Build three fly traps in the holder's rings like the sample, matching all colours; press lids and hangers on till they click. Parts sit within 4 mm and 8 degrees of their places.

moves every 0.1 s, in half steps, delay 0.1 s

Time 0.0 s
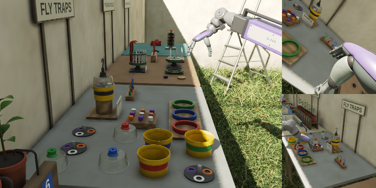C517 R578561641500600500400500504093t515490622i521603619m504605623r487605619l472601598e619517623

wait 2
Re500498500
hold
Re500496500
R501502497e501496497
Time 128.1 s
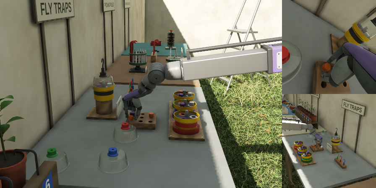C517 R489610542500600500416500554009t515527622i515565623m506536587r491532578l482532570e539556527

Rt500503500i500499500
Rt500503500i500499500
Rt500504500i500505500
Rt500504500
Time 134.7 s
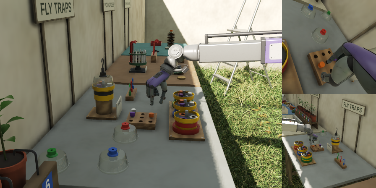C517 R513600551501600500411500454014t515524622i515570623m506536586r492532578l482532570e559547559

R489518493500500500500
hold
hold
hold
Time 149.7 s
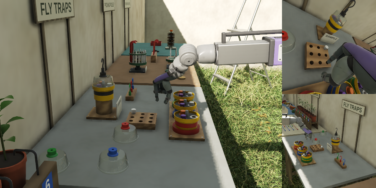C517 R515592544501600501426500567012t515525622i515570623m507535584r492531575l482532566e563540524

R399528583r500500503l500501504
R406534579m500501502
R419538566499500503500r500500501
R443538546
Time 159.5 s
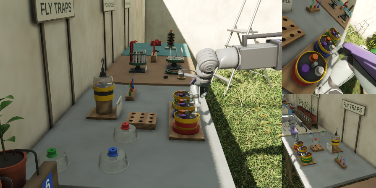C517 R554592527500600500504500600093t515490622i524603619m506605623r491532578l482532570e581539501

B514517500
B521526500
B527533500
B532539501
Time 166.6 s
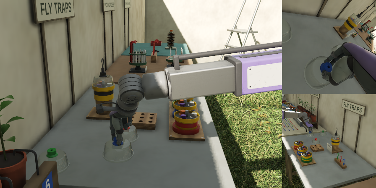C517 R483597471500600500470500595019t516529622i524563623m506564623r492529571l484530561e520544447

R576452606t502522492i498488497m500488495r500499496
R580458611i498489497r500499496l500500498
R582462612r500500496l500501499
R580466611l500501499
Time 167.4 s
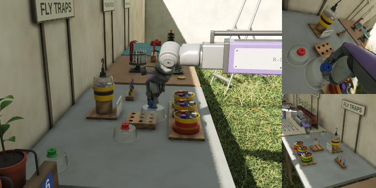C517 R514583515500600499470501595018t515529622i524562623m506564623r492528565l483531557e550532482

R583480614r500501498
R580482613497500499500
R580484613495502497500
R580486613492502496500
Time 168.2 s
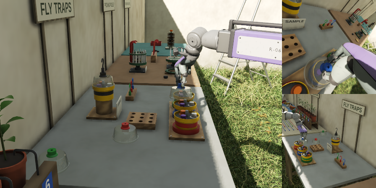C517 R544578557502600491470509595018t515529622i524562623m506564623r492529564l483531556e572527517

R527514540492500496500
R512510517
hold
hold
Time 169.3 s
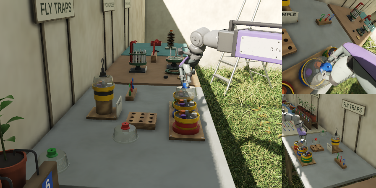C517 R549581564504599487470514594018t515529622i524562623m506564623r492529564l483531556e576528527

hold
R501514502
R499530504
R499530503
R500520500
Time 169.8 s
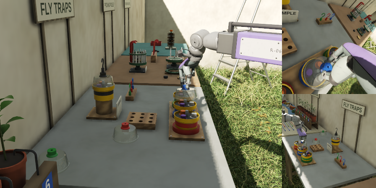C517 R549585565504599487470514594018t515529622i524562623m506564623r492529564l483531556e576531528

R500510500501500502500
R501508502
R499504504503500501500
R497504505504500501500
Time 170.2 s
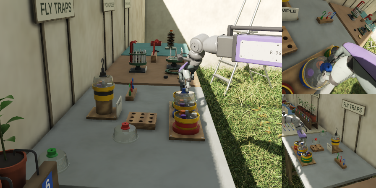C517 R549587565504599487470513594018t515529622i524562623m506564623r492529564l483531556e576533528

R500504500511502503500
R503506491516500505500t501522491
R506506486516500505500
R505506488512500505500
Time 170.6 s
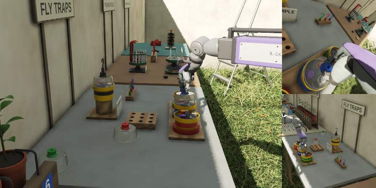C517 R549588565501600495470505595018t515529622i524562623m506564623r492529564l483531556e578536523

R502504493
hold
hold
R501506497
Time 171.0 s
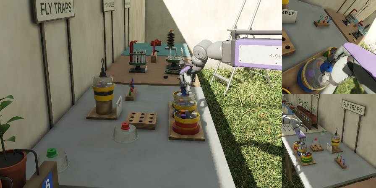C517 R549589564500600500470500595018t515529622i524561623m506564623r492529564l483531556e579537521

R501510497499498498500
R502514499
R502518499497500499500
R502522499
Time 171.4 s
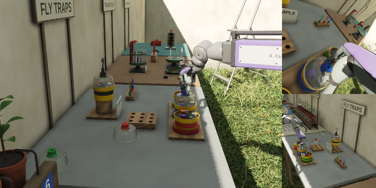C517 R550589564500600500469500595019t515528622i524561623m506563622r492529564l483531556e579538521

R502526499t503523491
hold
R502524499
R500512500
R500502500
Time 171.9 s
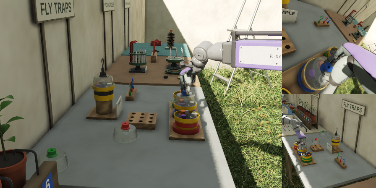C517 R550590564500600501470499595018t515529621i524561623m506563622r492529564l483531556e579538521

R500500500
hold
hold
Rt501512497i499495499m500494498
Rt500500499i500499500m500500499r500500499
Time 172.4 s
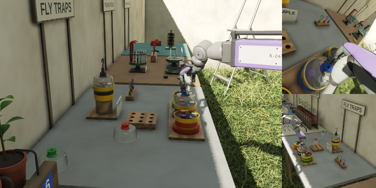C517 R550589564501600499470501595021t515527622i524562623m506564622r493529564l483531556e579537521

Rt500499500i500501500m500501500r500500501
Rr499500500
Rt500499500i500501500m500501500r500500499
Ri500501500m500501500r500500499
Rt500496500i500506500m500506500r500500501l500500501
Rt500494500i500512499m500508500r499501505l500500502
Rt500496500i499513498r499501506l500500508
Ri500507499l500499508
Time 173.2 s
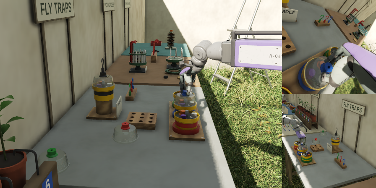C517 R550590564501600499470501595034t515522622i524571623m506571622r492529567l483531558e579537521

Ri500501500r500502508l500501509
Ri500498501r500502507l500501506
R499486498r500501504l500502505
R494466496r500500502
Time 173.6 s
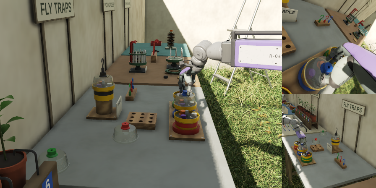C517 R550590564501600499470501595037t515521622i524574622m506573622r492531576l482531567e579537521

R477454480l500501502
R447456458l500501502
R419468438
R400486423
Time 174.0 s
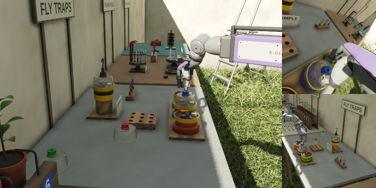C517 R542581558501600499470501595037t515521622i524573623m506573622r492531578l482532570e571530515

R389504416l500500501
R388516414
R388522414
R390528413
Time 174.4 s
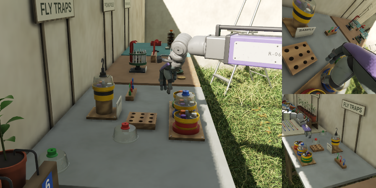C517 R520582541501600499470501595037t515521622i524573623m506573622r492531578l482532570e551532502

R391532415
R394538418
R399540421
R407544427
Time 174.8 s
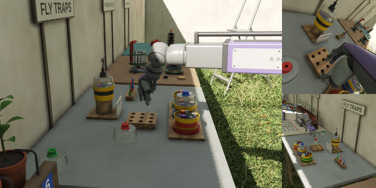C517 R498590524501600499470501595037t515521622i524573623m506573622r492531578l482532570e531538489

R425544442
R450540461499500503500
R475528481
R493512492
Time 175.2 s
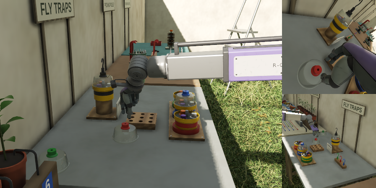C517 R484598514501600499470501595037t515521622i524573623m506573622r492531578l482532570e520545482

hold
hold
hold
hold
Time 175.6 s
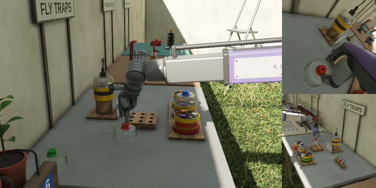C517 R484599513500600499470501595037t515521622i524573623m506573622r492531578l482532570e520546482

hold
R503498503
hold
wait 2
R501510502502500499500
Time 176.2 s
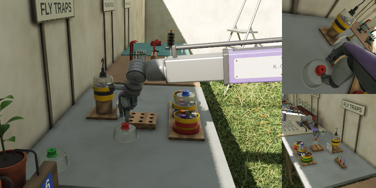C517 R484599513500600499470501595037t515521622i524573623m506573622r492531578l482532570e520546482

R501522502
R501530502503500501500
R503530501
R502524499
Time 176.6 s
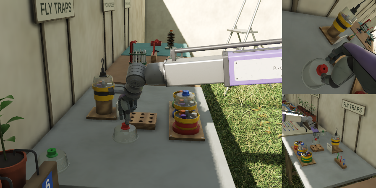C517 R484604514500600500470500595037t515521622i524573623m506573622r492531578l482532570e520551482

R502520499
hold
R501502502
hold
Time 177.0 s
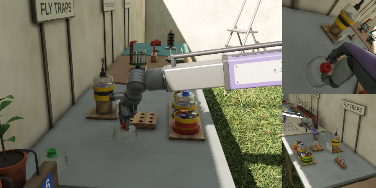C517 R484607514500600500470500595037t515521622i524573623m506573622r492531578l482532570e520553482

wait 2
Rt500503500i500498500m500498500
Rt500504500i500497500m500496500
hold
Rt500504500i500497500m500496500
Ri500497500m500496500
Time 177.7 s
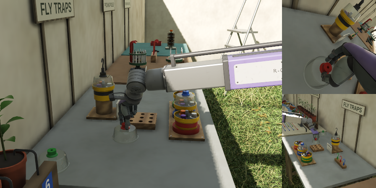C517 R484607514500600500470500595029t515525622i524570623m506569622r492531578l482532570e520553482

Rt500503500
Rt500503500i500497500m500496500
Rt500504500m500496500
Rt500499500i500497500
Ri500497500m500501500
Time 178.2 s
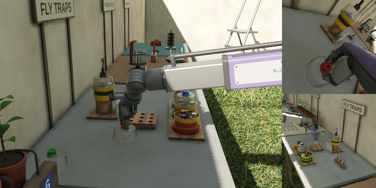C517 R484607514500600500470500595023t515528622i524567623m506565623r492531578l482532570e520553482

Ri500497500
Ri500497500
Rt500505499i500499500m500498500
Rt501511497i499497499m500494498r500499497l501499497
Rr500499496l502499496
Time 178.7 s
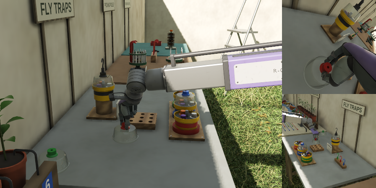C517 R484607514500600500470500595023t515527622i524564623m506565623r492531578l482532570e520553482

Rt501510497i499495498m500495498r500499496
R506488500500502500500t501512497i499494499m500494498r500499496l502499496
R516468503500506500500t501514496i499493499m500493498r500499496l501499496
R536448507500514500500r500499496l501499496
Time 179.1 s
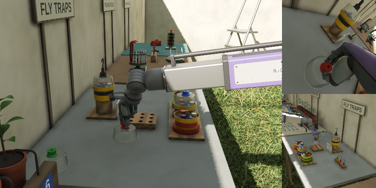C517 R484606514500600500471500596020t515529621i523564623m506564622r492530574l483531565e521551482

R564434515500524500500t501514496i499492498m499491497r500499496l501499496
R591426521500536500500t501515496i499491498r500499496l501500497
R609428524500544500500t502517494m499490496r500499496l501500497
R617432525501548497500t502520493i499490497m500490496r500499496
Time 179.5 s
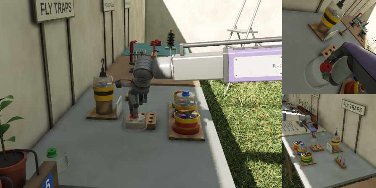C517 R495595516500600500486499599020t515529622i523564623m506564623r492529570l484530561e528542483

R622438528505550496500t502521492i499489497m500489496r500500496l500501498
R625446529507550496500
R627452529509552495500r500500497l500501499
R624464527509550495500m500489495r499500497
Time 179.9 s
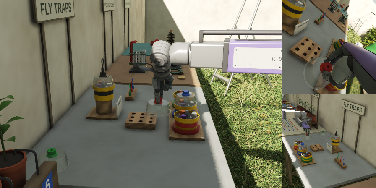C517 R519582522501600503519497598019t515529621i524563623m506564623r492528566l484531558e541532485

R615478524511548494500
R592498519511538494500
R558516511509524495500
R530522507506512494500
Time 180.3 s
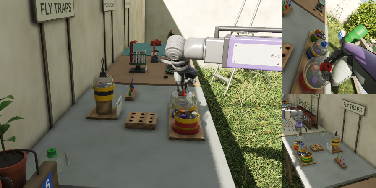C517 R542578527505600509549490587019t515529621i525563623m507564623r492528565l483531557e553530487

hold
R503504501501502497500
hold
hold
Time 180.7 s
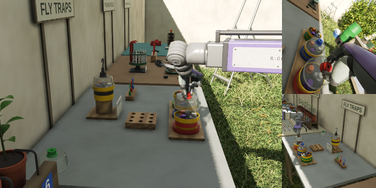C517 R546581528508599511553486583019t515529621i525563623m507564623r492528565l483531557e553534488

hold
hold
R499500498
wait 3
R503514501
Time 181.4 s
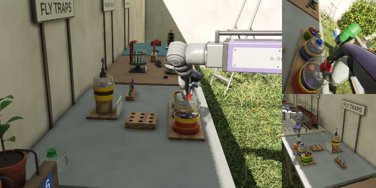C517 R546581527508599511553486583019t515529621i525563623m507564623r492528565l483531557e553534487

R503530501501500497500
R503530501
R502520499500500500500
R502510499498500501500t504520492i497489497r500501498
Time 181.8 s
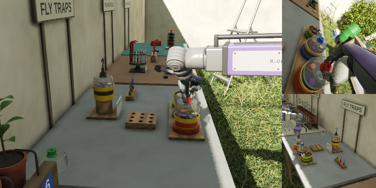C517 R546585528509599512553485583019t515529621i525563623m507564623r492528565l483531557e553538487

R499506498
R499504496498500501500
R498504494495500504500
R502506499489500506500
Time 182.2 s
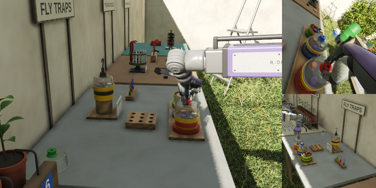C517 R546587527508599511553486584019t516529621i524564623m506563622r492529564l483531557e553539487

R504508507486500509500t501520493
R507506510488500508500
R507504510492500507500
R504502507495500504500
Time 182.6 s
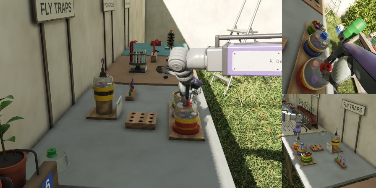C517 R546589528503600503554496584019t516529621i523564623m507563622r492529564l483531557e556538491

hold
hold
R500506500
R500510500
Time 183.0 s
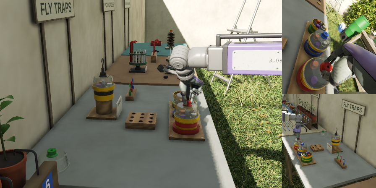C517 R546589528502600501554498584019t516529621i523564623m506563622r492529564l483531557e556538492

R499516498
R499520498498500501500t500521493i499489497
R500524500t501521492i499490497
R500526500
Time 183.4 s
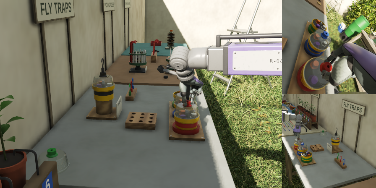C517 R546590528502600501554498584019t516529621i524563623m507563622r492529564l483531557e556538492

R500528500
R500524500
R500514500
R500504500
R500502500
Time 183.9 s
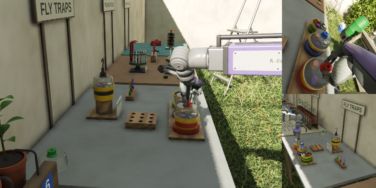C517 R546590528502600501554498584019t516529621i524563622m507563621r492529564l483531557e556538492

R500502500
hold
hold
R500500500
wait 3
Rt501513496i499494499m499493498r500500499
Rt500502500i500499500m500499500r500500499
Rt500499500i500501500m500501500r499500500l499500500
Rr499500500l499500500
Rt500499500i500501500m500501500r500500499l501500500
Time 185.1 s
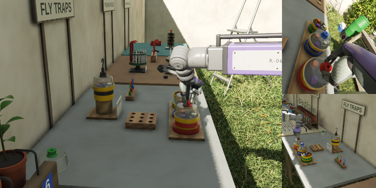C517 R546590528502600501554498584023t516527621i524565623m506565622r492529565l483531556e556538492

Ri500501500m500501500r501500500l501500500
Rt500496500i500504500m500504500
Rt499493500i500508500m500508500r500501504l500499505
Ri499507500r499501506l500499507
Rt499495500l500500507
R500490500r499500506l500501505
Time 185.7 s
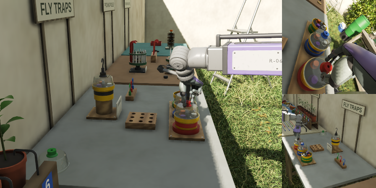C517 R546590528502600500554498584035t516522621i524572623m506572623r492529568l483530560e556538492

R497470497500498500500t499498501r500500505l500502508
R482452489500492500500t500500501r500501504
R454444473499480498500t500502500r500501503
R423448457500468500500t500502500r500501502
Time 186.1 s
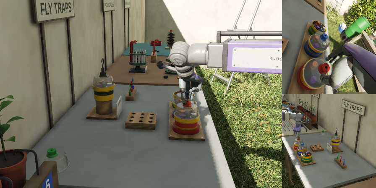C517 R544583527502600501551498586039t515520622i523573623m506574623r492530576l482532568e554531490

R400464442498456501500l500501502
R386480433499450503500
R381494431499450503500
R379502432497450503500
